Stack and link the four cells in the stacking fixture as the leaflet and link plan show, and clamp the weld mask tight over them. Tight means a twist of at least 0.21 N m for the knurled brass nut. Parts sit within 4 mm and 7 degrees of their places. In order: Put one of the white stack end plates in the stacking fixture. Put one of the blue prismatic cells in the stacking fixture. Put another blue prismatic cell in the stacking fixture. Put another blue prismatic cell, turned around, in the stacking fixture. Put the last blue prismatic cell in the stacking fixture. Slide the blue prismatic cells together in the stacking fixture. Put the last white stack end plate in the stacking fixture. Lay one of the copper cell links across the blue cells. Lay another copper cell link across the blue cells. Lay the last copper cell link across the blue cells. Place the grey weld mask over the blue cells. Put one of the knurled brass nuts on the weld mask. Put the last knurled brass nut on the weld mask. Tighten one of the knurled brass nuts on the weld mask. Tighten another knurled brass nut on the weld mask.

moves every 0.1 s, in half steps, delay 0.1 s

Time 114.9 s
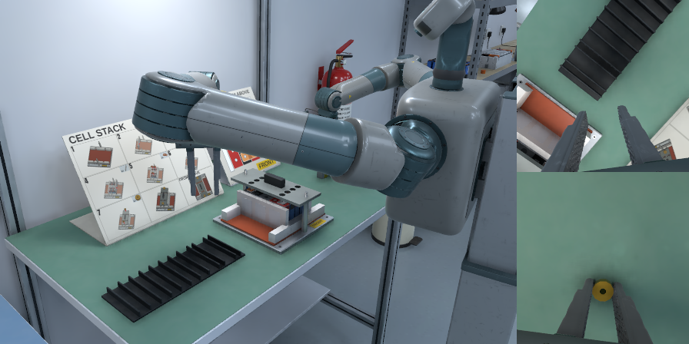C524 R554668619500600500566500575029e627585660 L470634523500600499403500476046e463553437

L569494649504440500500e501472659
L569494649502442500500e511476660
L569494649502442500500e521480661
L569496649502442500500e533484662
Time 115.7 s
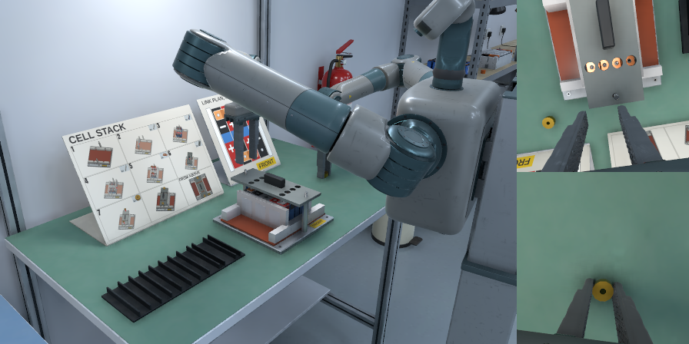C524 R554668619500600500566500575029e627585660 L493633573500600499440499420046e474546493

L563522640504444500500
L558548628502448502500
L543584598502460502500
L530608567502474502500
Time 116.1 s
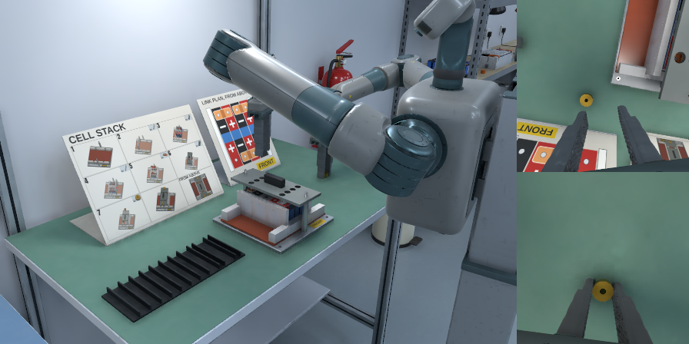C524 R554668619500600500566500575029e627585660 L503641596500600498467499405046e486552516

L513600533504486500500
L503574510
L498538500
L498516496
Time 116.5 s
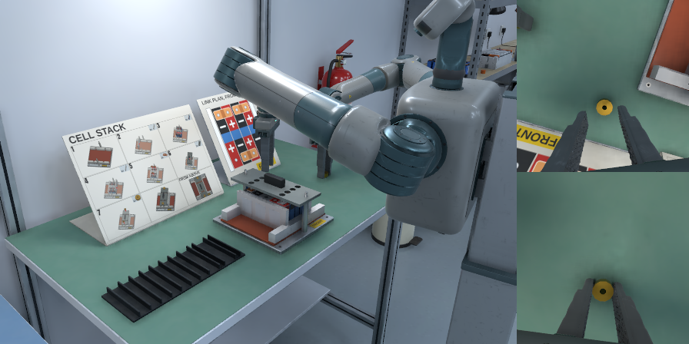C524 R554668619500600500566500575029e627585660 L505656601500600500473500404046e488561522

hold
hold
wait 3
L499498494
hold
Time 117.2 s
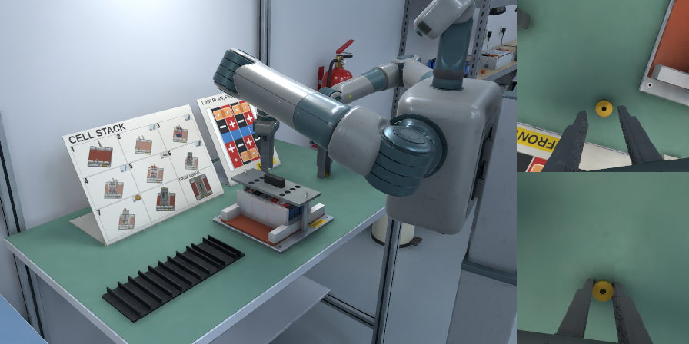C524 R554668619500600500566500575029e627585660 L505656601500600500473500404046e487561522

hold
hold
hold
L498508498
L498522498
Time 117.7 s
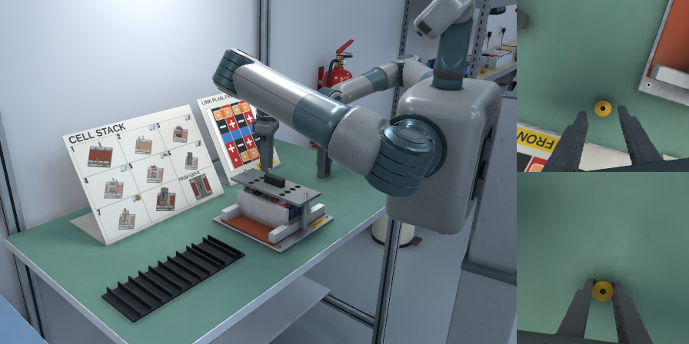C524 R554668619500600500566500575029e627585660 L505656601500600500473500404046e487561521

L498542496
L500556496
L500554496
L500542498
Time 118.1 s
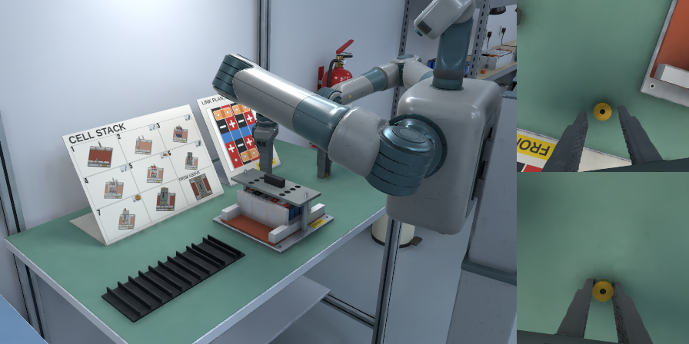C524 R554668619500600500566500575029e627585660 L504665600500600500473500404046e487566523

L500522498
hold
hold
hold
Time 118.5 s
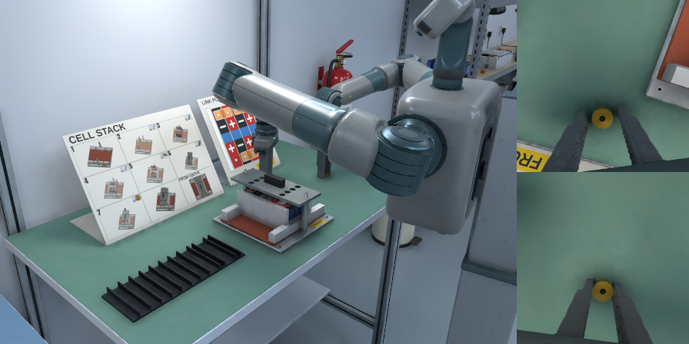C524 R554668619500600500566500575029e627585660 L504668600500600500473500404046e487568523

L500498498500500500460
L500498498500500500460
L502498496500500500462
L502498496
hold
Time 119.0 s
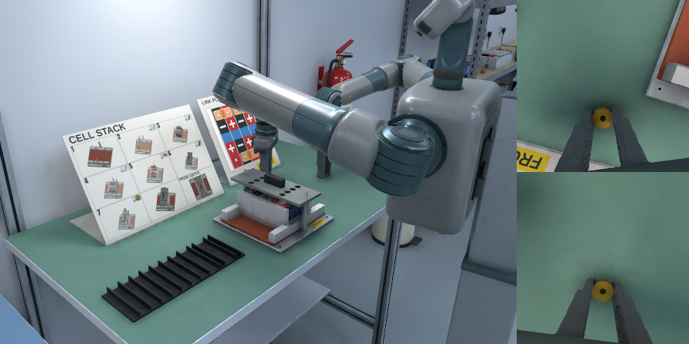C524 R554668619500600500566500575029e627585660 L504668600500600500473500404027e487568523

L500498498
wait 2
L500480498
L499456494500498500500
L494414481500488500500e498442480
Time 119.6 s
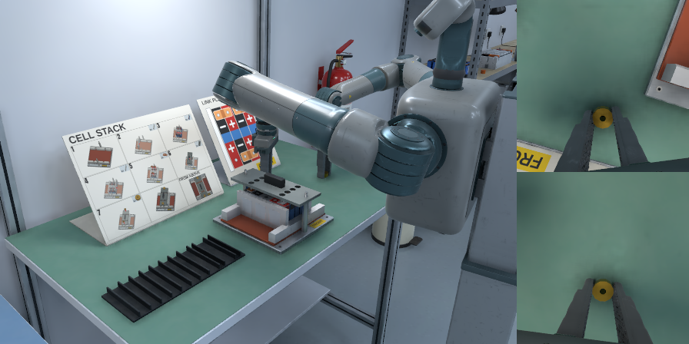C524 R554668619500600500566500575029e627585660 L504664600500600500474500403028e487567523

L489384463500474500500
L478370432500452500500
L469376405500430500500
L459386382498414498500
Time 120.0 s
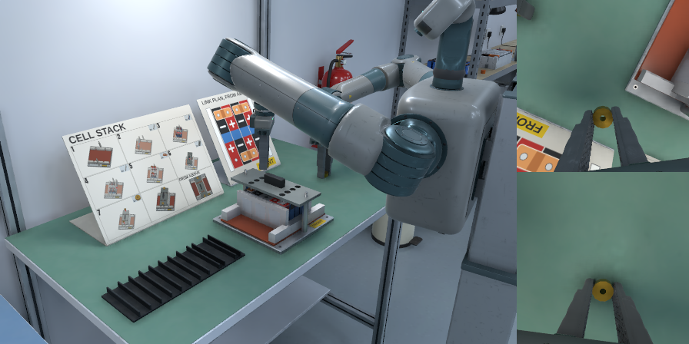C524 R554668619500600500566500575029e627585660 L501645591499600501498501400028e483549512

L455394373498408498500
L454400369498406498500
L457414374498408500500
L464458392498420500500e497442407
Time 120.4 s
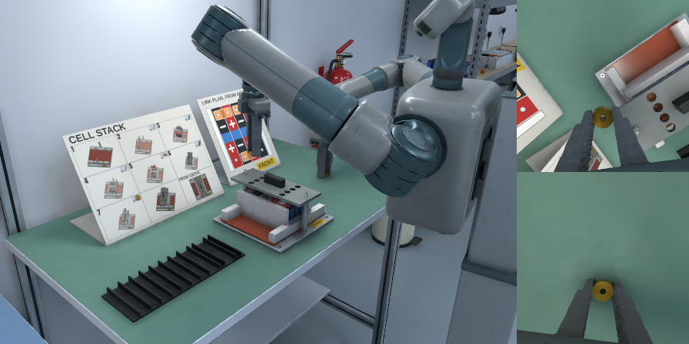C524 R554668619500600500566500575029e627585660 L493628569500600501552501414028e480532489

L472508415498438498500e495474441
L483544448498462498500e490502477
L490550475e488518499
L499534492
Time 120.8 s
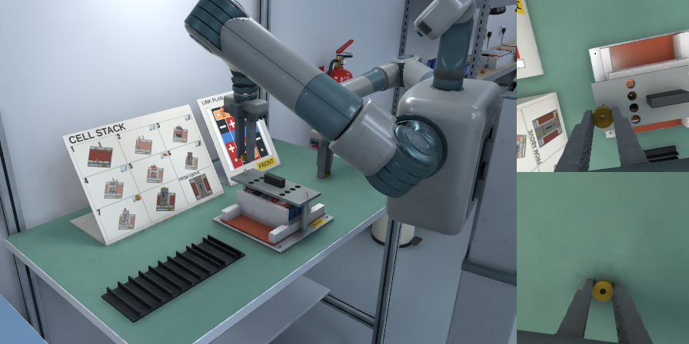C524 R554668619500600500566500575029e627585660 L489632559501600500574500433028e479529481

L500516496
hold
hold
hold
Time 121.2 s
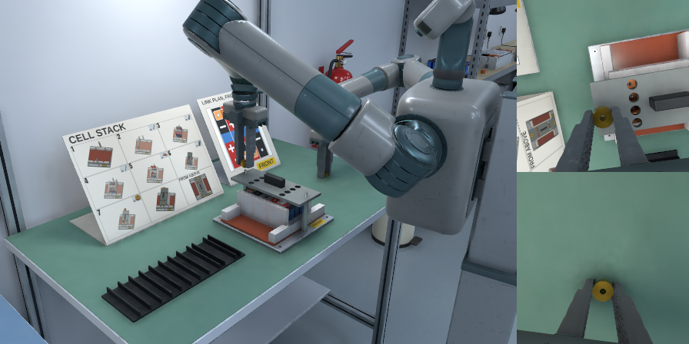C524 R554668619500600500566500575029e627585660 L489634558500600500574500433028e478530482

L502504496
L502510496
L502514496
L502514496
L500512496
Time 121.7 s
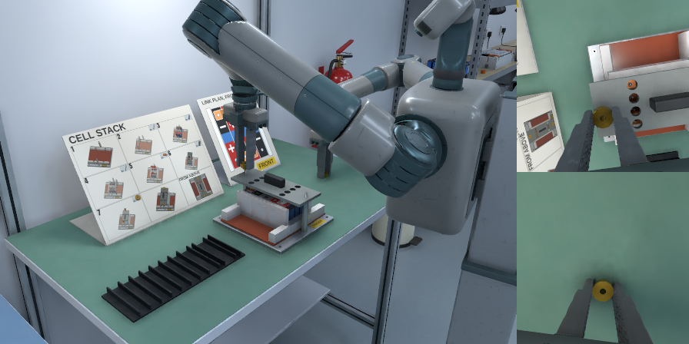C524 R554668619500600500566500575029e627585660 L489636558500600500574500433028e478531482

L500512498
L500512498
L502510498
hold
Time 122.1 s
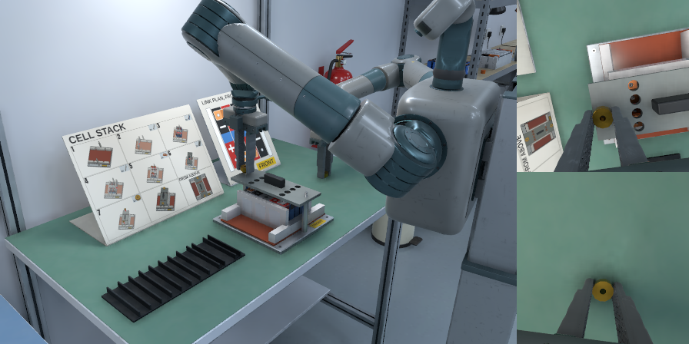C524 R554668619500600500566500575029e627585660 L489638558500600500574500433028e477532483

hold
R500482496
R499462492500496500500
R491434467500482502500e480466498
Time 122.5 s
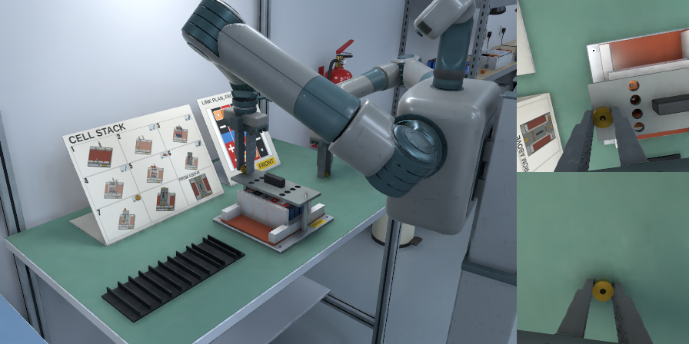C524 R554666619500600500566500575029e627584660 L489638558500600500574500433028e477532483

R484418434500464500500e448454495
R474420393500442500500e407450489
R468432366500428498500e371456480
R466442350500420500500e352456468
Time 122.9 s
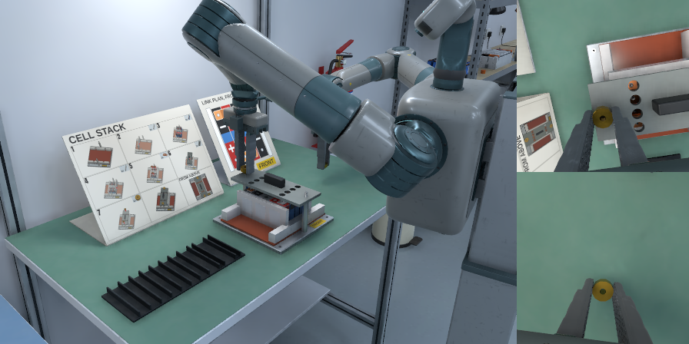C524 R550653604500600500541500591029e614576659 L489638558500600500574500433028e477532483

R464446346500418500500e343456457
R464446346498416500500e343454443
R464448346498416500500e342456429
R464446346498416500500e345456415
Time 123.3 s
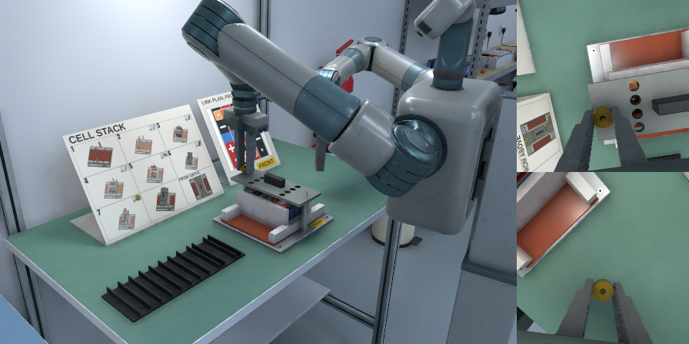C524 R544644577500600501491499600029e586567650 L489638558500600500574500433028e477532483

R464446344498416500500e349458400
R464446344498418500500e358462390
R464448346498418500500e368468381
R464448346498418500500e381470376
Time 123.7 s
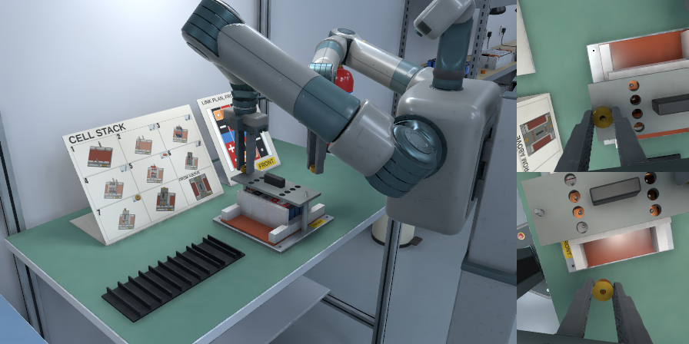C524 R537634550500600501443500582029e559559631 L489638558500600500574500433028e477532483

R464452352498418500500e393478374
R470470369498428502500e412492385
R476496393498442502500e430512407
R486524434498464502500e455526444
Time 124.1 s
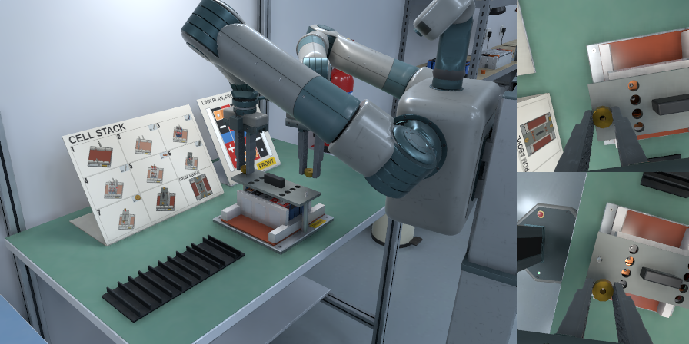C524 R531629527500600501413500549029e542556610 L489638558500600500574500433028e477532483

R493536467
R499530492
hold
hold
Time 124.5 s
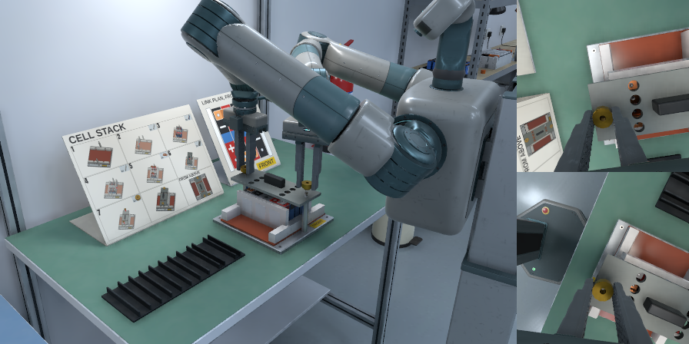C524 R530634523500600500410500543029e539560606 L489638558500600500574500433028e477532483

hold
R502504502
R502508502
R502512502
R502512502
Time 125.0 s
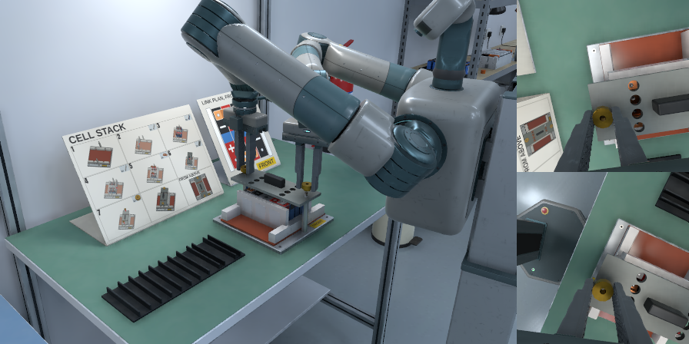C524 R530635523500600500410500543029e539561607 L489638558500600500574500433028e477532483

R502512500
R502514500
R502514500
R502512500
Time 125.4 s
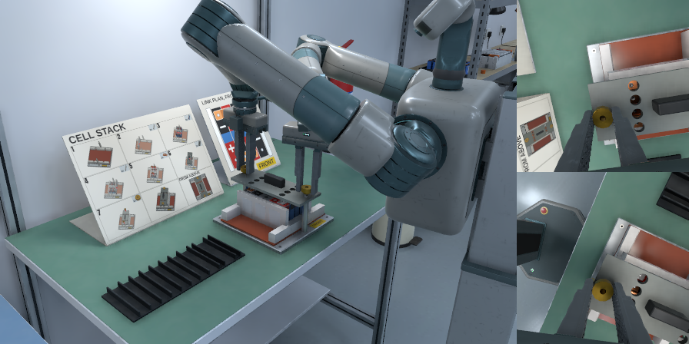C524 R530638523500600500410500543029e538563607 L489638558500600500574500433028e477532483

hold
hold
R502504500500546500500 L500504498498546502500
R504504500500594500500e504482496 L500504498500594502500
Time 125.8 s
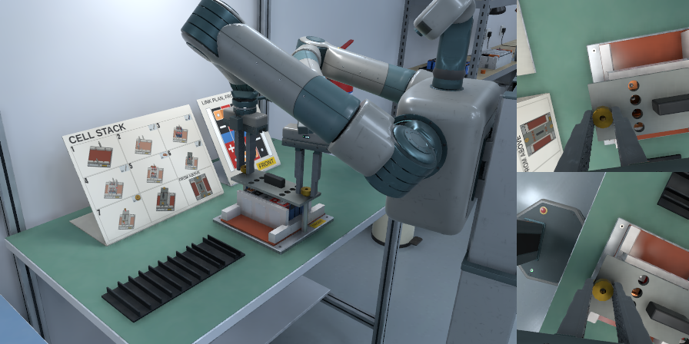C524 R530638523500600500412500548029e538563607 L489638558500600500570500428028e477532483

R504504500500632498500 L500504498500630500500
R504504500500640498500 L502504498500640500500
R504504500500642498500e508466497 L502504498500642500500
R504504502500642500500 L502504498500642500500
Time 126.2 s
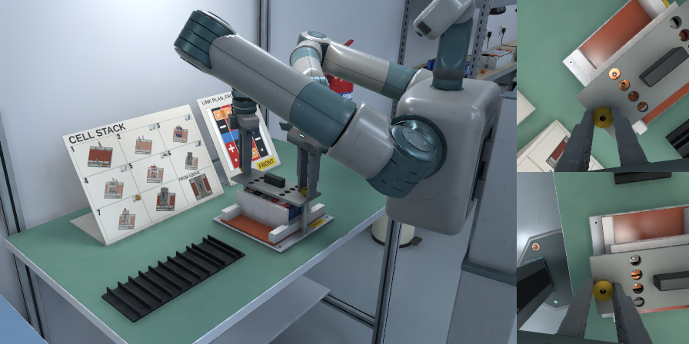C524 R530638523500600500474500597029e539558606 L489638558500600500496500400028e472540481

R504504502500644500500 L502504498500642500500e476548494
R504504502500644498500 L502504498500642500500
R504504502500644498500e509466491 L502506498500642500500
R504504502500644498500 L502506496500642500500
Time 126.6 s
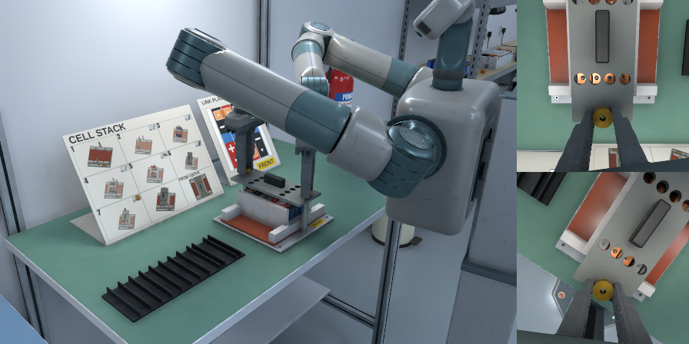C524 R530638523500600499557501582028e541551605 L489638559500600500422500437027e468547479

R504504502502644498500 L502506496500642500500e484538497
R504504502502642498500 L502506496500642500500
R504502502502642498500e511458485 L502506496498642502500
R504502502500642500500 L503506494498642502500
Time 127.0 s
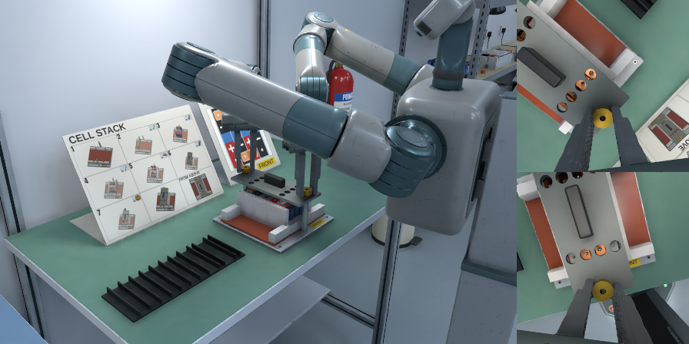C524 R530639523500600500599500510028e542544602 L489638559500600501402500518028e466553479

R504502500500644500500 L503506494498642502500e488534497
R504502500500644500490 L503504494498642500500
R504502500500642500490e514452475 L501504494498642500500
R502502500500642500490 L501504494498642500500
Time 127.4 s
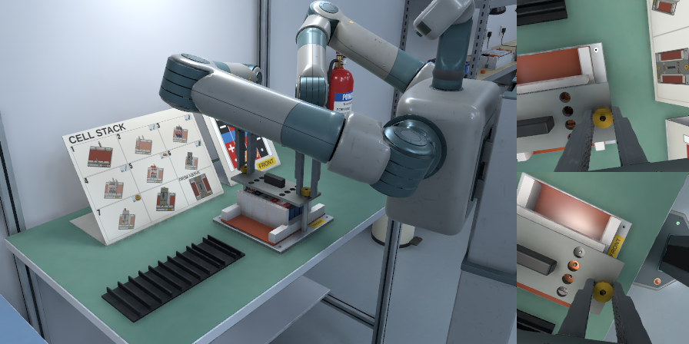C524 R530639523500600500579500439027e545536598 L489638559500600501441500580027e464558478

R502502500500642500500 L501504494498642500500e492530499
R502502500500644500500 L501504494498642502500
R502502500500642500500e520446460 L500506496500642502500
R502502500500642498500 L500506496500642502500
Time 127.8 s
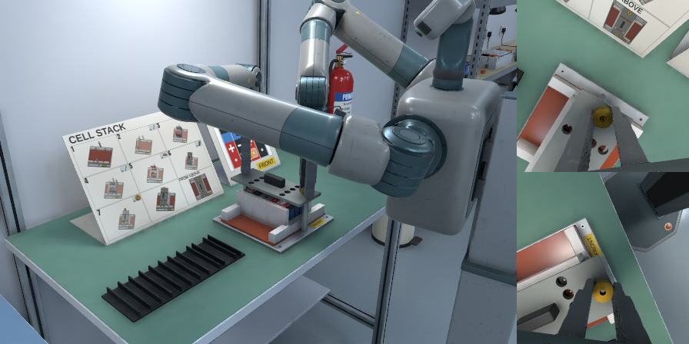C524 R530639523500600499505499400027e548527592 L489638558500600500522499597027e463562478

R502502502500642498500 L498504496498642500500e494526499
R502502502500644498500 L498504496498642500500
R502502502502644500500 L498504496498642502500
R502502502502634500500e527442430 L498504496500634502500e496520502
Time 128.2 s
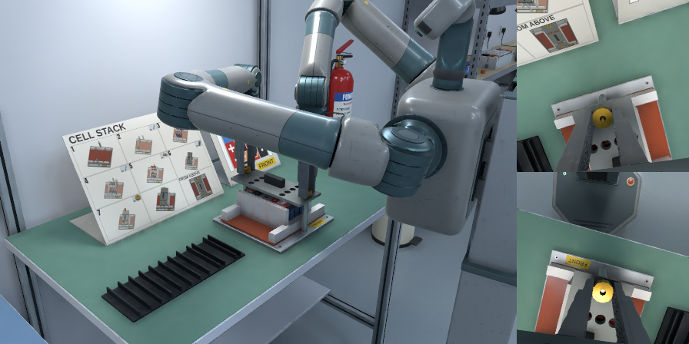C524 R530639523500600499427499432027e553516584 L489638558500600500588499547027e462567478

R502500502502594500500 L500504496500594502500
R502500502502548500500 L500504496500548502500
hold
L500504498498504500500
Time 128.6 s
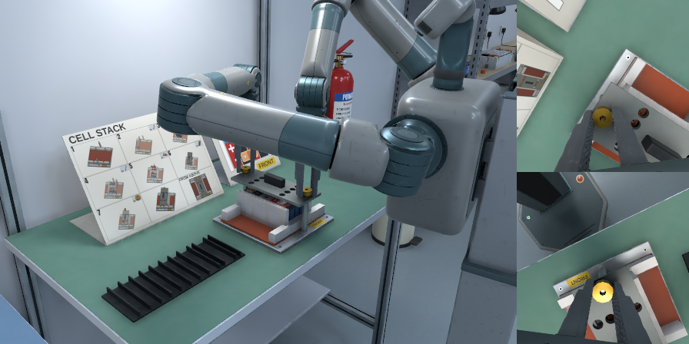C524 R530639523500600499403499477027e555511577 L489638558500600501600500497027e462568477

hold
hold
R502500502502454500510 L500504498498454500510
R502500502502406500509 L500504498498406500509
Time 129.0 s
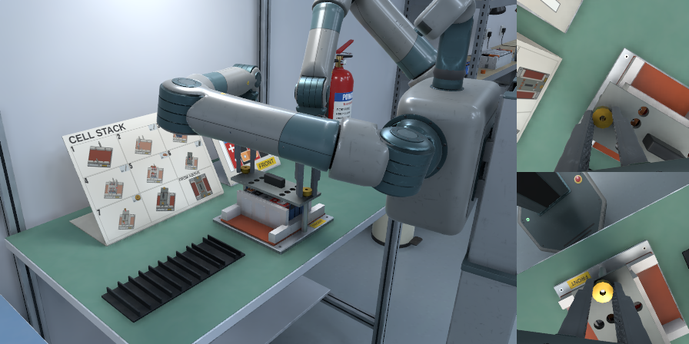C524 R530639523500600500403499476028e555511577 L489638558500600501600500497027e462568478

R502500502500370500500 L500504498498370500500e504484502
R502498502500362500500 L502498500500362500500
R504498500500362500500 L504496498500360500500
R504498498500362502500 L504496500500360500500e506480505
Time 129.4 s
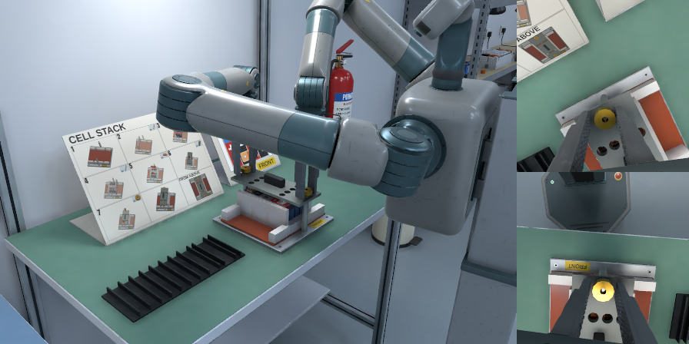C524 R530639523500600500454500411036e550522589 L489639558500600500568500574036e462565477

R502498498500360502500 L504498498500360500500
R502498500500360500500e480556540 L502498500500362500500
R502498500500360500500 L502496500500362500500
R502500500500362500500 L502496500500360500500e508476505
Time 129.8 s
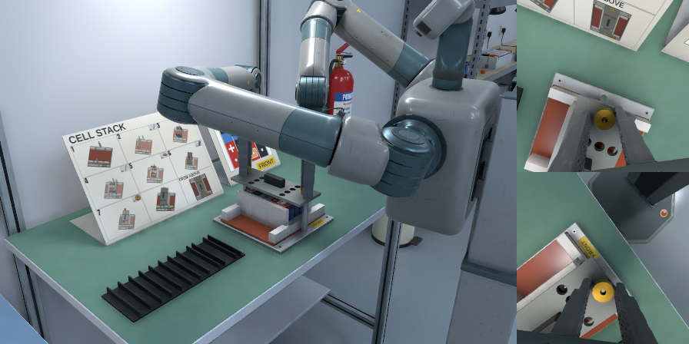C524 R530639523500600500527500404036e546532596 L489639558500600500500500600036e463561478

R502500500500362500500 L504498500500360500500
R502500500500362502500e485550527 L502498500500360500500
R504498498500360500500 L502498500500362500500
R504498498500360500500 L502496500502362500500e510472503
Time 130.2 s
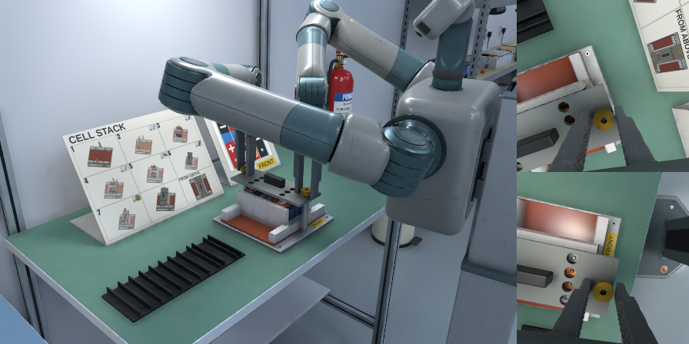C524 R530639523500600500594500466036e544540600 L489639558500600500418500557036e465556478

R504498500500360500500 L504496498502360500500
R502498500500362500500e488546517 L504498500502360500500
R502498500500362500500 L502498500500360500500
R502498500500362500500e491540513 L502498500500362500500e513468509
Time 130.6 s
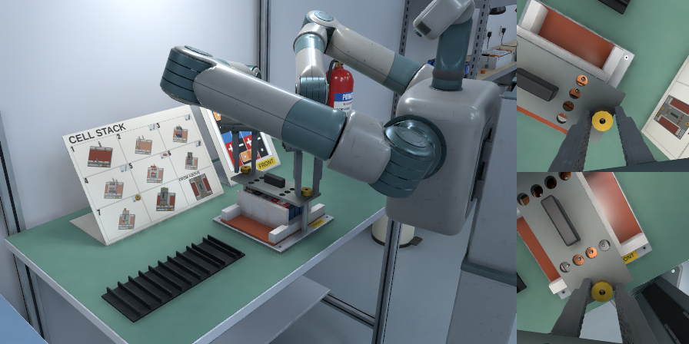C524 R530639523500600500592500539036e541548603 L489639558500600500401500486036e467550479

R502498500500360500500 L502496500500362500500
R502498500500360502500 L502496500500362500500
R502498500500360502500e493540511 L504496500500360500500e519466510
R502500500500362500500 L502498500500360500500
